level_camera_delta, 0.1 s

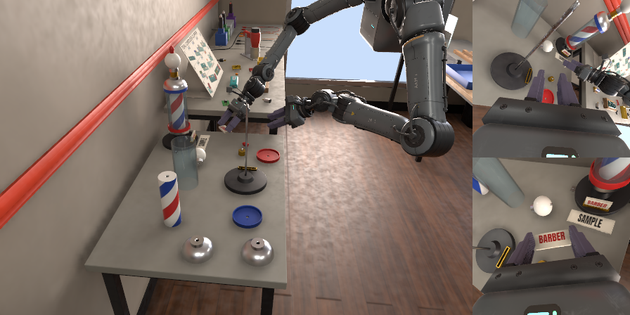R -47 694 1346, -62 69 -37, -44 8 90, 69. L 131 562 1129, -76 54 37, 6 -50 86, 28. Base. Camera 822, 0 54 84, 100 0 0

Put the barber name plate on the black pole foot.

R519459509494477501490 L500481545520500496500
